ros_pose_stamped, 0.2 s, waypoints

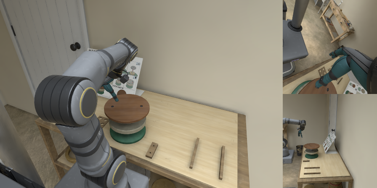R 266 136 300, 6 -5 -100, -45 89 -8, 81, tips 12 -11 103, 20 88 105, 5 90 105. Base. Camera -190 -218 701, 77 33 -55, 41 -91 2
pose: {position: {x: 0.2664, y: 0.1362, z: 0.3002}, orientation: {x: -0.231, y: 0.972, z: -0.034, w: 0.025}}
gripper: {position: 0.0806}
thumb: {thumb_x: 0.0125, thumb_y: -0.0106, thumb_z: 0.1031}
index: {index_x: 0.0202, index_y: 0.0885, index_z: 0.1045}
middle: {middle_x: 0.0053, middle_y: 0.0899, middle_z: 0.1055}
base: {forward: 0.0000, left: 0.0000, turn_left: 0.000}

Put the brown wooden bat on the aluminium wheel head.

finished: true
